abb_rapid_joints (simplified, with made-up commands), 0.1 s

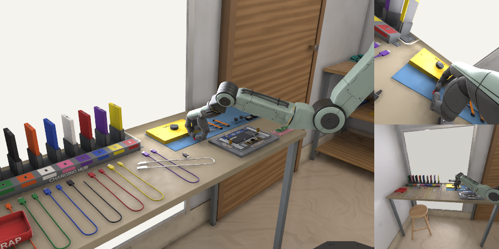R joints 12 24 80 -27 -73 41, 710 -213 810, 4 -6 -100, 60 -80 7, 0, tips 22 44 129, 25 67 130, 8 54 76, -13 52 67. Torso joints 619. Base. Camera 767 991 1388, -2 -92 -39, -100 1 1
MoveAbsJ [12.1,24.4,80.4,-26.8,-73.1,41.4], v10, fine, tool0;
g_MoveTo 0.0;
Set_thumb [22.2,43.6,128.7];
Set_index [25.2,67.1,130.4];
Set_middle [8.1,53.8,75.6];
Set_ring [-13.4,52.0,67.0];
Set_torso [618.9];
Set_base [0.0,0.0,0.0];

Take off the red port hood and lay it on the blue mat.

MoveAbsJ [12.1,24.2,79.8,-26.9,-72.1,41.9], v50, fine, tool0;
Set_thumb [22.4,49.2,126.1];
Set_index [25.6,62.9,127.9];
Set_middle [8.2,53.5,75.7];
Set_ring [-13.3,52.0,66.9];
